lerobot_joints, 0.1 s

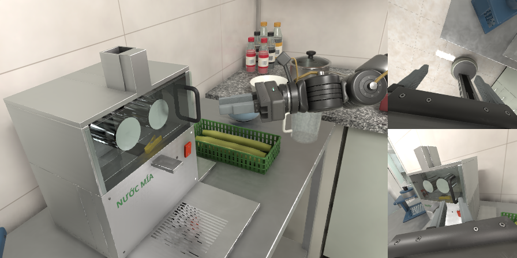R joints 18 72 -59 115 30 -8 59, 549 -377 259, 93 36 -9, 36 -93 0, 28. L joints 143 44 -132 115 -75 32 152, 452 358 433, 0 0 -100, 0 -100 0, 110. Torso joints 879. Camera 333 199 548, 40 -78 -49, -90 -42 -7
{"right_j1.pos": 18.0, "right_j2.pos": 72.4, "right_j3.pos": -59.0, "right_j4.pos": 114.9, "right_j5.pos": 29.9, "right_j6.pos": -8.3, "right_j7.pos": 58.9, "right_grip.pos": 26, "left_j1.pos": 143.2, "left_j2.pos": 44.2, "left_j3.pos": -131.6, "left_j4.pos": 115.0, "left_j5.pos": -74.7, "left_j6.pos": 31.9, "left_j7.pos": 151.6, "left_grip.pos": 100, "t1.pos": 879.2}

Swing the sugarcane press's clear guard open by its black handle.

{"right_j1.pos": 21.7, "right_j2.pos": 69.1, "right_j3.pos": -58.0, "right_j4.pos": 111.7, "right_j5.pos": 25.2, "right_j6.pos": -8.7, "right_j7.pos": 59.8, "right_grip.pos": 26, "left_j1.pos": 143.2, "left_j2.pos": 44.2, "left_j3.pos": -131.6, "left_j4.pos": 115.1, "left_j5.pos": -74.7, "left_j6.pos": 32.0, "left_j7.pos": 151.6, "left_grip.pos": 100, "t1.pos": 879.2}
